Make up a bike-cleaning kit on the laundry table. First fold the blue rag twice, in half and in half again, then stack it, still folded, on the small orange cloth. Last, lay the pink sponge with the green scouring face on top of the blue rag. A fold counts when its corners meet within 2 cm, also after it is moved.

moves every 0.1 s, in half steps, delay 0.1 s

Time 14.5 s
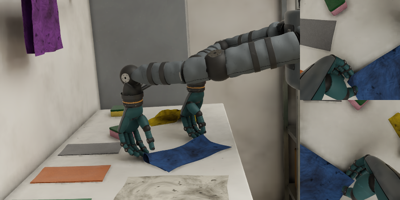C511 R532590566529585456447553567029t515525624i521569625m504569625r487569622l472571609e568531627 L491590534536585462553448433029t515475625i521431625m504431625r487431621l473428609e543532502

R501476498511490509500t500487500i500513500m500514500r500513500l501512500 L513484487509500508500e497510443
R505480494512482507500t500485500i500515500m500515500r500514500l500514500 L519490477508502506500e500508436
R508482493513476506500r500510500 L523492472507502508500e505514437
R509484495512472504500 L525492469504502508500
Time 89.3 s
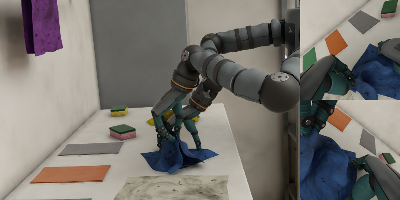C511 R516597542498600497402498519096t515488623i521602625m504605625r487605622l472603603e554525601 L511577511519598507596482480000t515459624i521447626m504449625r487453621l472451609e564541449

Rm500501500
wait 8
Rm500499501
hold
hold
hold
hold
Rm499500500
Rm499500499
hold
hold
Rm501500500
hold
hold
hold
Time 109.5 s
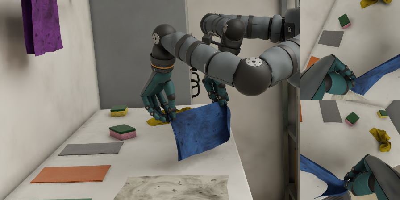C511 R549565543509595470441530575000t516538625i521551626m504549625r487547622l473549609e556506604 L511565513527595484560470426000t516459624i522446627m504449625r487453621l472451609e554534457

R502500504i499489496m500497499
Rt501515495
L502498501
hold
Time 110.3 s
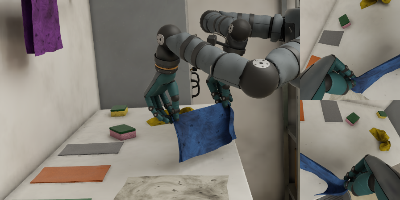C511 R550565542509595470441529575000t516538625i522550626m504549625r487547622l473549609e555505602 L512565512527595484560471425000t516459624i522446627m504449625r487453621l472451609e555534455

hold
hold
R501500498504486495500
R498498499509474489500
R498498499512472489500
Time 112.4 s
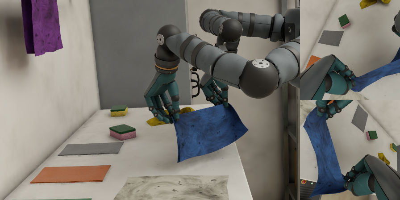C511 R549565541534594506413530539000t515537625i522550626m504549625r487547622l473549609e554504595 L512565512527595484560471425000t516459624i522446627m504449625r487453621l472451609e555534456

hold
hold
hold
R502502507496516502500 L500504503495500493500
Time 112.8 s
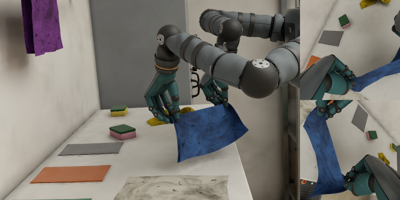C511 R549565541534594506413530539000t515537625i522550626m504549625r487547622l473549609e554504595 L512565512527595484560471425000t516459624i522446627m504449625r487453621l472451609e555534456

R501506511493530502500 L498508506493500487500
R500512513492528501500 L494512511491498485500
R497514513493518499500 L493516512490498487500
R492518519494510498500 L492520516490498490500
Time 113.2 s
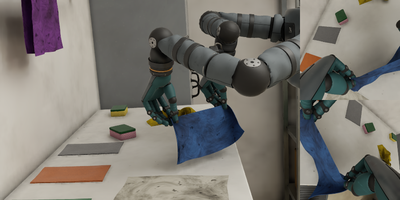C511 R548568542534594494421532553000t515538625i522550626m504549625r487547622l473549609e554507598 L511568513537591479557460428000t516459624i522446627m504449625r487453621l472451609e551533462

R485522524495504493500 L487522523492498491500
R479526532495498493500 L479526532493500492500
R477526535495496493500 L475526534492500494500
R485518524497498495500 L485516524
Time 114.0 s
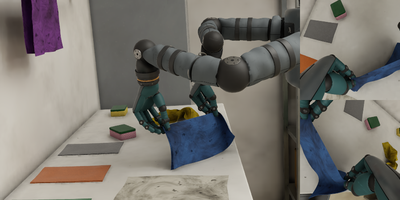C511 R543574549540591490424539552000t515538625i522550626m504549625r487547622l473549609e556511607 L506574520543586473554452432000t516459624i522446627m504449625r487453621l472451609e546533473

hold
R502500504 L502500501
R502500504 L502500501
hold
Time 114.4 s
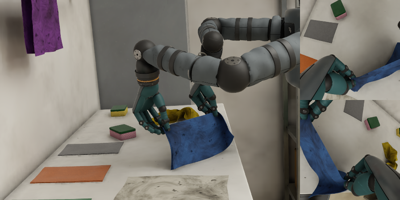C511 R543574550540591490424539552000t515538625i522550626m504549625r487547622l473549609e556511607 L506574520543586473554452431000t516459624i522446627m504449625r487453621l472451609e546533474

hold
R502498501
hold
hold
R506496502493512505500 L503494500
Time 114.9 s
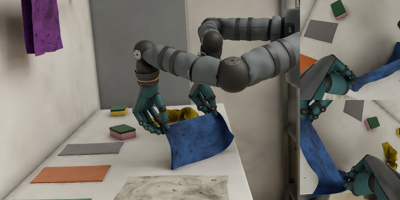C511 R542574550540591490424539552000t515538625i522550626m504549625r487547622l473549609e556511607 L506574520543586473554452431000t516459624i522446627m504449625r487453621l472451609e546533474

R507492501488526508500e508494519 L506492499500502503500
R507492501487530510500e508496522 L506490499501502506500
R506494502490528510500 L506492499
R506496502490524510500 L506494499500502503500
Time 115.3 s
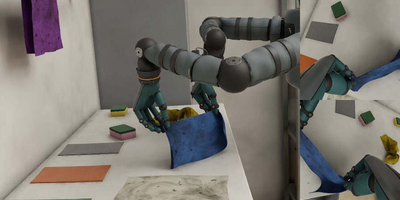C511 R543572549530592475433539563000t515538625i522550626m504549625r487547622l473549609e557511611 L506572520540587473555453431000t516459624i522446627m504449625r487453621l472451609e547533472

R504496501491522508500 L503496500500502503500
R504496501492520507500 L503496500
R504498501492516507500
R504500501493514505500 L504498501499502502500
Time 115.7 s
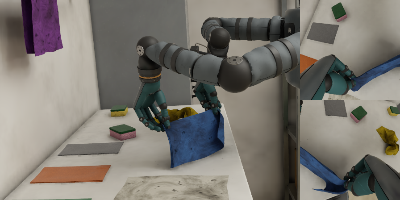C511 R543572549520592465441539570000t515538625i522550626m504549625r487547622l473549609e559512614 L506572519539588473555454430000t516459624i522446627m504449625r487453621l472451609e547533472

R504500501496510502500
R503500503497506500500
R502500504497504500500 L503500503
R499506507497502500500 L499506507
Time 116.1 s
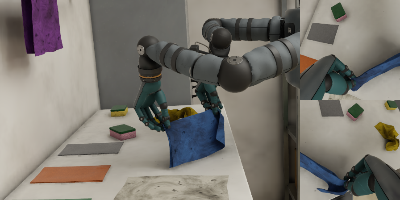C511 R543572549517591462444541572000t515538625i522550626m504549625r487547622l473549609e559512615 L506572520538588472555454430000t516459624i522446627m504449625r487453621l472451609e547533472

R494512511497500497500 L493512512
R489518517495498496500 L489518517498500499500
R484522523495498496500 L486522520496500499500
R484526526497496495500 L485524524
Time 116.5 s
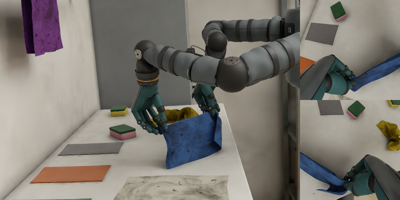C511 R540576552519589459445544571000t515538625i522550626m504549625r487547622l473549609e561515619 L503576523539587471554452431000t516459624i522446627m504449625r487453621l472451609e545534477

R484526526497496495500 L485524524498500499500
R490516515 L491516514
L499504504
hold
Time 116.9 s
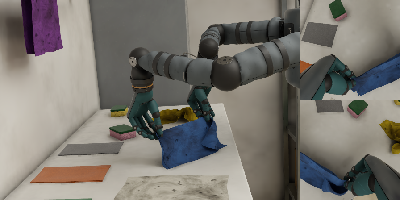C511 R538580556522588458445547569000t515538625i522550626m504549625r487547622l473549609e563517622 L501580526540587470554451431000t516459624i522446627m504449625r487453621l472451609e544534482

hold
hold
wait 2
R503498497 L504498498
hold
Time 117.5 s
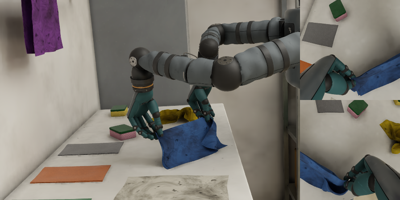C511 R538579556522588458445547569000t515538625i522550626m504549625r487547622l473549609e563517621 L501579526540587470554452431000t516459624i522446627m504449625r487453621l472451609e544534482

hold
hold
R502498501504486501500 L503498503
R500498500512474502500 L503498503500498500500
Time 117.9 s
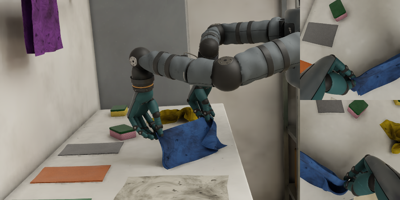C511 R538579555523588459444547569000t515538625i522550626m504549625r487547622l473549609e562517621 L501579526540587470554452431000t516459624i522446627m504449625r487453621l472451609e544534482

R500498497513470503500 L502498501
R500498497513468503500 L502498501
R500498500514470501500e491488482 L502498501501500498500
R501500498514470501500 L503498503
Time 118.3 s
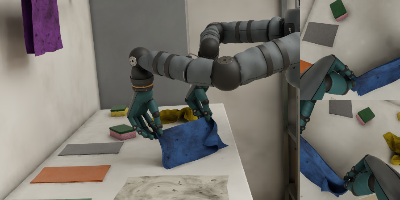C511 R538579556529592474428539558000t515538625i522550626m504549625r487547622l473549609e560515617 L501579527540587471554451432000t516459624i522446627m504449625r487453621l472451609e544534482

R501500498516470500500 L503498503
R500500500516472500500m501496498 L500498503
R498498499516472500500
R498500499517470498500 L500500503
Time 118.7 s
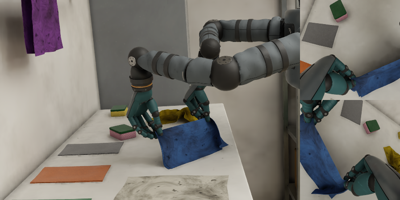C511 R537579556533594492417533545000t515538625i522550626m504549625r487547622l473549609e558513613 L500579527541586471554451431000t516459624i522446627m504449625r487453621l472451609e544534483

R501500498520472498500 L500500503
R502500501518474500500 L500500503
R503500500511484499500
hold
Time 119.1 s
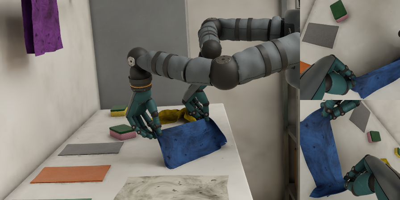C511 R536579557534593511410529531000t515537625i522550626m504549625r487547622l473549609e556511608 L500579528541586471554451431000t516459624i522446627m504449625r487453621l472451609e544533484

hold
hold
hold
hold
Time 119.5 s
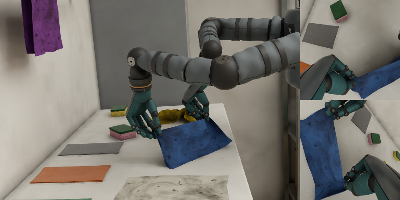C511 R536579557534593512409529531000t515537625i522550626m504549625r487547622l473549609e556511608 L500579528541586471554451431000t516459624i522446627m504449625r487453621l472451609e544533484

hold
hold
R490518522498502499500e504506514 L489516517499500504500
R476534539498504496500e509514528 L475532534
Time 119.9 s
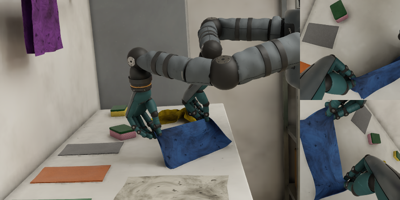C511 R535581558535593512410530531000t515537625i522550626m504549625r487547622l473549609e556512609 L499581529540587471555452431000t516459624i522446627m504449625r487453621l472451609e544533486

R473542543e508518525 L474538535501502506500
R479544535498504499500e506522518 L480540528502502507500
R487544523 L486542520502500507500
R493542515 L493540512502500507500
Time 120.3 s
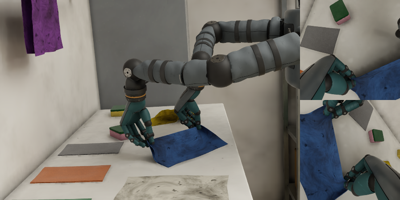C511 R530590565537593510411532533000t515537625i522550626m504549625r487547622l473549609e558516612 L493590536537588472556454431000t516459624i522446627m504449625r487453621l472451609e543534497

R498526512 L497524503
R502510504499502502500 L501506498
hold
hold
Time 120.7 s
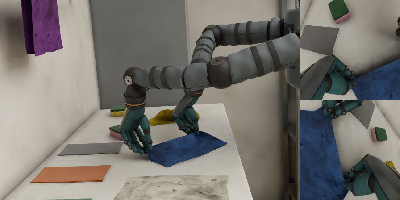C511 R529593566536593510411531533000t515537625i522550626m504549625r487547622l473549609e558518613 L492593537535589472556456430000t516459624i522446627m504449625r487453621l472451609e544535499

hold
hold
R505500504496512499500
R505500504488524498500
R505502504486528499500
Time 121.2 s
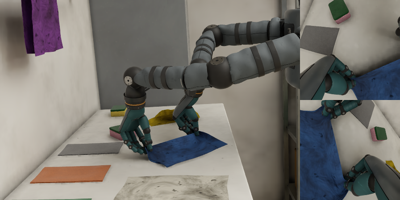C511 R529593566537593506413532537000t515537625i522550626m504549625r487547622l473549609e559519614 L492593537535589472556456430000t516459624i522446627m504449625r487453621l472451609e544535499

R505502504484528500500
R505502504484526500500
R505500504486526501500
R505500504486528501500
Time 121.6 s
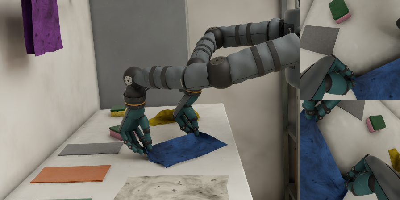C511 R529594566536592488422537550000t515537625i522550626m504549625r487547622l473549609e561521619 L492593537535589472556456430000t516459624i522446627m504449625r487453621l472451609e544535499

R504500501486526501500
R504500501492516501500
hold
hold
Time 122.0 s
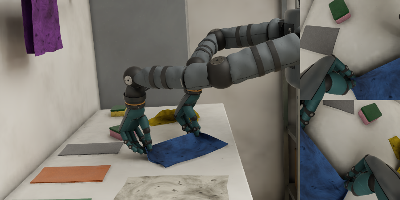C511 R530594567533591475430541559000t515537625i522550626m504549625r487547622l473549609e563522622 L492593537535589472556456430000t516459624i522446627m504449625r487453621l472451609e544535499

R494500508502498504500 L498500509504500501500
R485498516503498505500 L492500516507500501500
R484498520504498508500 L489498520510500500500
R485498519504498508500 L495500516509500502500e508464576
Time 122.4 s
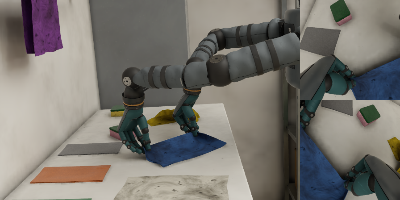C511 R528594568531592476429539559000t515537625i522550625m504549625r487547622l473549609e563522622 L490593539535590475556458429000t516459624i522446627m504449625r487453621l472451609e544534503

R493498512502498504500 L504500508e508472553
Le505490519
R503500497
L509498495
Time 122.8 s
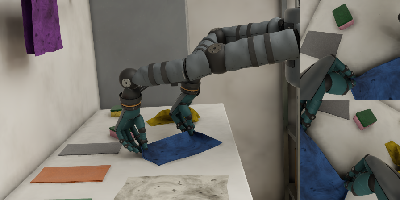C511 R525594571528593478427536558000t515537625i522550625m504549625r487547622l473549609e564521623 L488594542535591478556461427000t516459624i522446627m504449625r487453621l472451609e545528513

hold
hold
R507488495503500503500 L509486495503498500500e491520457
R509478492503498505500 L510476490504498501500
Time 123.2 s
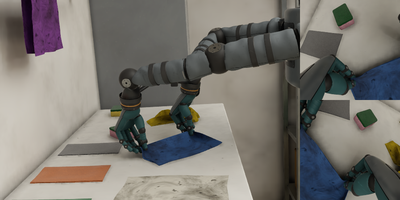C511 R525594571528594478427535558000t515537625i522550625m504549625r487547622l473549609e564521623 L488593542535591478557461427000t516459624i522446627m504449625r487453621l472451609e544530510

R510474488503498505500 L518476484504500501500
R512474489505498504500 L516472487
R512468489506496505500e492478491 L514468489506500502500
R513460487508492506500 L517458485507498503500
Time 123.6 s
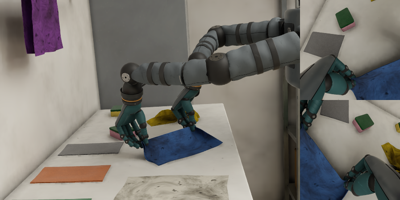C511 R527588569525595482425531558000t515537625i522550625m504549625r487547622l473549609e563517622 L490588540534592481558464427000t516459624i522446627m504449625r487453621l472451609e543533495

R514454486509488508500 L521452481509496505500
R510454485511486506500 L522452476509496505500
R507454485512482504500 L521454474508494506500
R507456485512476504500 L521456474509490508500
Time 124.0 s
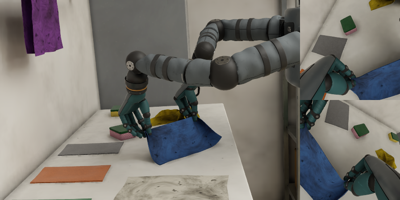C511 R529578566521597491418522553000t515537625i522550625m504549625r487547622l473549609e562511619 L493578536530594488561471427000t516459624i522446627m504449625r487453621l472451609e545534481

R507460488513472503500 L521460474509488508500
R506464489513470503500 L523462475508486506500
R505470494510468503500e502474491 L523470478508484506500
R505480497507470503500 L521478481508484506500
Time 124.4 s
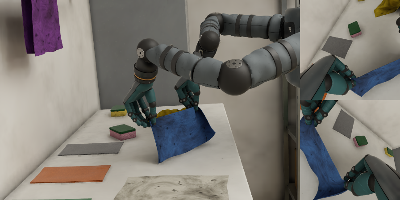C511 R529570564519598505408516535000t515537625i522550625m504549625r487547622l473549609e561505617 L497570530525597497570479432000t516459624i522446627m504449625r487453621l472451609e549536469

R499486502507470503500 L520482485507482508500
R492492507506468502500 L522484489505476509500
R488494511505464504500 L523488490505472509500
R483494515505464504500 L523490490504470511500
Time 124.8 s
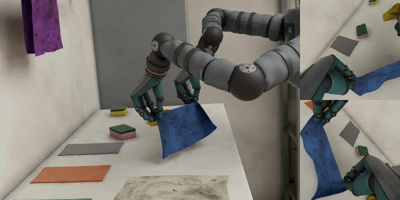C511 R528567565514598514402512512000t515537625i522550625m504549625r487547622l473549609e563504620 L501566527519598506581488443000t516459624i522446627m504449625r487453621l472451609e553537461

R481494518503466503500 L523490490503470513500
R481496518502468504500 L522492492501472511500
R483498515502474504500 L519494495500476510500
R488498511500482503500 L518498497498484509500
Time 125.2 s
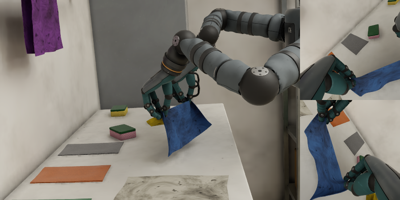C511 R523566568507598520401510487000t515537625i522550625m504549625r487547622l473549609e567505626 L505564526508599511593497462000t516459624i522446627m504449625r487453621l472451609e557538456

R495504506500488503500 L514500499498490509500
R502516504497496503500 L511500499497496507500
R506532502494502501500 L510504500495500506500
R507544501492506501500e499522504 L509508505492500507500
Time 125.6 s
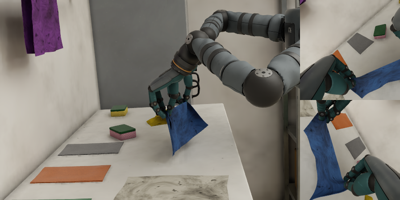C511 R522568570504598519402508481000t515537625i522550625m504549625r487547622l473549609e568507628 L508564525501600509595502469000t516459624i522446627m504449625r487453621l472451609e558539455

R507540501492506501500 L506506505492500507500
R507520501
R504504501500502500500
hold
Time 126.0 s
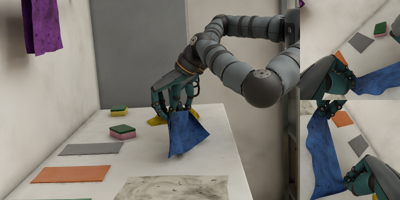C511 R522575569504599514402507483000t515537625i522549625m504549625r487547622l473549609e568510628 L508566526497600505595504469000t516459624i522446627m504449625r487453621l472451609e557539456

hold
hold
hold
hold
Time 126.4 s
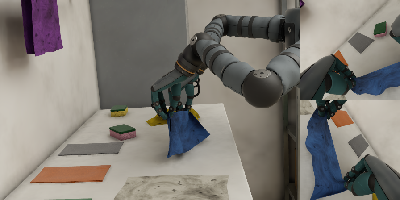C511 R522575569505599515402507484000t515537625i522549625m504549625r487547622l473549609e568510628 L508566526497600505595504468000t516459624i522446627m504449625r487453621l472451609e557539456

hold
hold
hold
R513514500497500507500 L510500500497500503500
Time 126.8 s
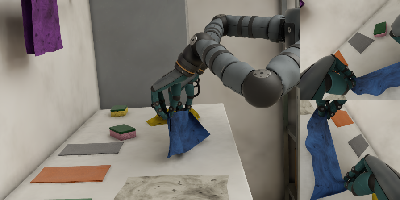C511 R522575569505599515402507484000t515537625i522549625m504549625r487547622l473549609e568510628 L508566526497600505595504468000t516459624i522446627m504449625r487453621l472451609e557539456

R521528499493500515500 L519500502496500505500
R521532499493500515500 L520500504495500506500
R518534500493500512500 L518498507495500506500
R514536499494504508500 L516498508495500506500
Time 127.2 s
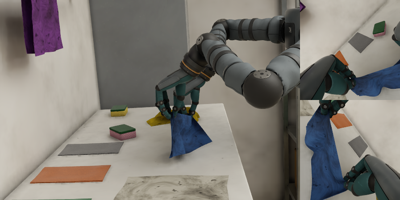C511 R526581569494599510401496484000t515537625i522549625m504549625r487547622l473549609e570516631 L512566527493600502595507468000t516459624i522446627m504449625r487453621l472451609e557540456

R511534499493506505500 L515498510497500507500
R508522499 L511498506498500506500
L504498501
hold
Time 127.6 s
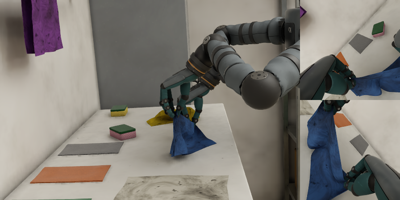C511 R527586568493599507401493487000t515537625i522549625m504549625r487547622l473549609e570520632 L513566528489599500594510468000t516459624i522446627m504449625r487453621l472451609e557541457

hold
hold
R502514501494512498500 L500502503496500499500
R500528500488524496500 L501508506493498497500
R500534497488530496500e487524481 L502512504
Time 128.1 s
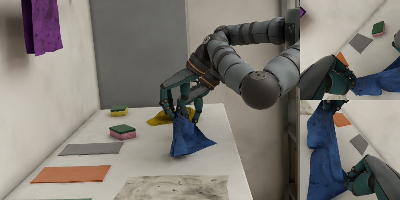C511 R527588568494600504400494493000t515537625i522549625m504549625r487547622l473549609e570523631 L513566528490599498594509468000t516459624i522446627m504449625r487453621l472451609e556541459

R498532496488532496500 L500514500495500496500
R499528494490534497500 L500520497497500495500
R499526494491532498500 L500522497499500494500
R500516497494518498500 L500514497
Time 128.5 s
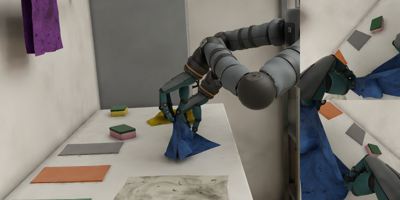C511 R526595567497600496402498519000t515537625i522549625m504549625r487547622l473549609e567528627 L513571528494600495595504468000t516459624i522446627m504449625r487453621l472451609e556542460

R501504498498506499500 L501504498
hold
hold
hold
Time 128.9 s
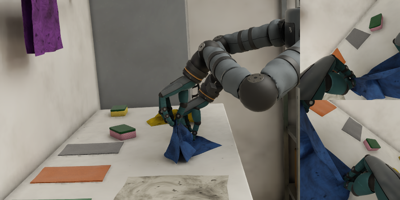C511 R526596566498600495403499524000t515537625i522549625m504549625r487547622l473549609e567529626 L513572528495600495595504468000t516459624i522446627m504450625r487453621l472451609e556542459

hold
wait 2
R512488502501500506500 L503496500500506500500
R523476503504502511500 L503496500500512500500
R527478501504506511500 L503496500501516498500
